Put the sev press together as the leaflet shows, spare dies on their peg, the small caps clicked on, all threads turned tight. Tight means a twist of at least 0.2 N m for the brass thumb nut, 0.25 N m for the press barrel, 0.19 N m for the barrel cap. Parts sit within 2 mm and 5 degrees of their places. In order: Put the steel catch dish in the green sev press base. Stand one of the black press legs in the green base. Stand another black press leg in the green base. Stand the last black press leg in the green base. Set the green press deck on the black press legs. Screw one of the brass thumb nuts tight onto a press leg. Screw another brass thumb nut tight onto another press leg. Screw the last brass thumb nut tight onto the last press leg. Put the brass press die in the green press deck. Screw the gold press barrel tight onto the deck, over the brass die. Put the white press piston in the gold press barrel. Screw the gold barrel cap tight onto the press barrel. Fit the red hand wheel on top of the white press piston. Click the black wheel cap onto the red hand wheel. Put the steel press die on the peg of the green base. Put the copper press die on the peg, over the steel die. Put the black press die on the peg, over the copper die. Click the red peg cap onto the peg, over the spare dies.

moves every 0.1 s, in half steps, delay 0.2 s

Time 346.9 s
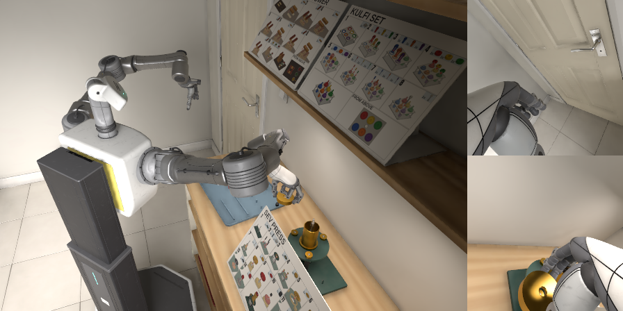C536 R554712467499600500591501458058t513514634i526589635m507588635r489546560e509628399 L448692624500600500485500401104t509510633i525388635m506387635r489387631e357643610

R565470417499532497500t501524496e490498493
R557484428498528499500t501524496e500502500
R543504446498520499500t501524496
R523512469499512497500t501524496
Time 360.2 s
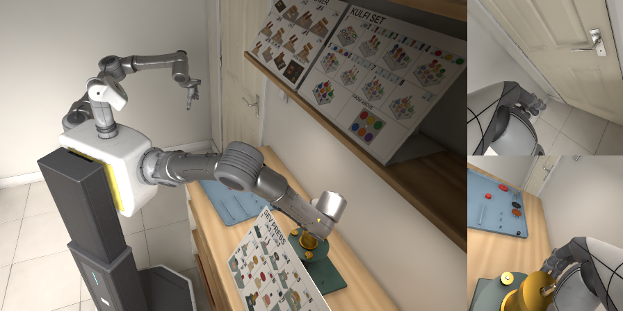C536 R575722442499600500524500597058t512512634i526586635m506587636r489546561e504622399 L449692624500600500485500401104t509510633i525388635m506387635r489387631e357643610

Rt502525496
Rt502525496
Rt501519498i498491499m500491498
R496496500500498500500t500506500i499497500m500497500
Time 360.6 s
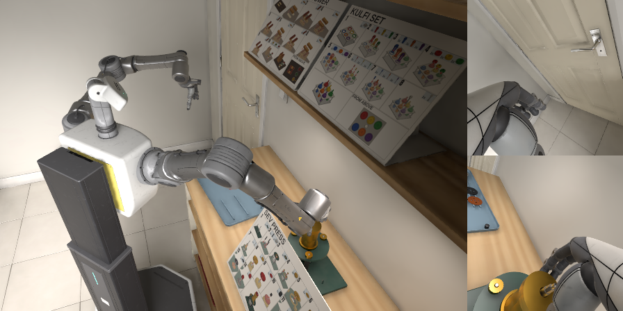C536 R575722442500600500553500585058t512512634i526587635m506587636r489546561e499619397 L449692624500600500485500401104t509510633i525388635m506387635r489387631e357643610

R496496500500496500500t500499500i501500500m500500501
R496496498500492500500i501500500m500501500
R496498498500484500500t500499500i500501500
R498498499500450500500m500501499
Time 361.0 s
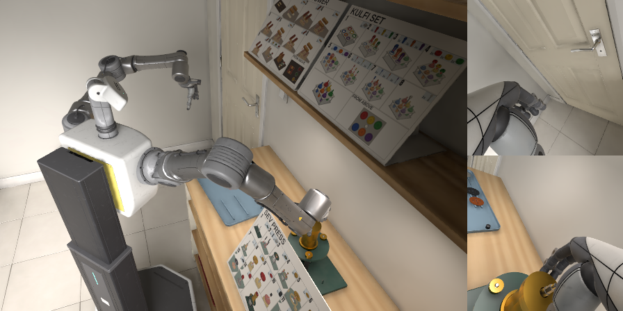C536 R575722442500600500551500586061t512510634i526588636m506589636r489546561e499619397 L449692624500600500485500401104t509510633i525388635m506387635r489387631e357643610

R498498499500412500500t500497500i500503500m500502500e556538519
R498500499500390500500t499497500i500505500m500505500r500499503
R498500499500386500500t500498500i500504500m501504500r500498506
R498500499499384502500t500501500r500497507
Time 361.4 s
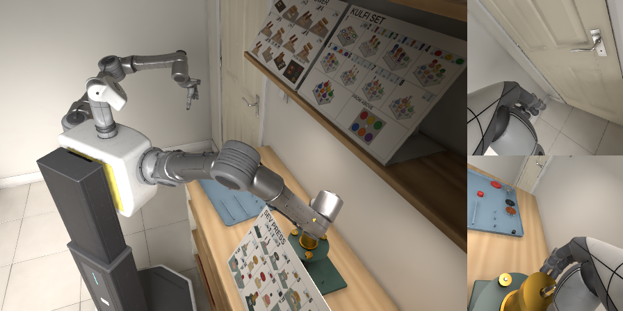C536 R575722442501600500510500599065t512509634i526590636m506591636r489546561e504622399 L448692624500600500485500401104t509510633i525388635m506387635r489387631e357643610

R496498500499386502500t500501500m501500500r500499506
R496498500499386502500r500500505
R496498498497386501500r500500503
R498498499496386503500
